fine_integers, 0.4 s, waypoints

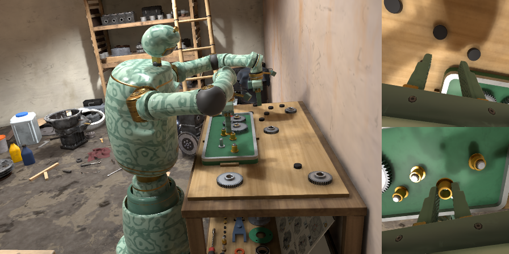R 405 -109 109, -1 0 -100, 10 -100 0, 21. L 551 266 92, 7 -1 -100, -2 -100 1, 44. Base. Camera 471 -1356 617, -16 92 -36, 99 13 -11
40515,-10930,10926,31377,1508,-98,2088,55070,26578,9179,31328,-279,1050,4374,0,0,0

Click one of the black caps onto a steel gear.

39438,-11390,11002,31366,1607,-91,18,62331,33488,8963,31317,-152,1956,4374,-6,4,3
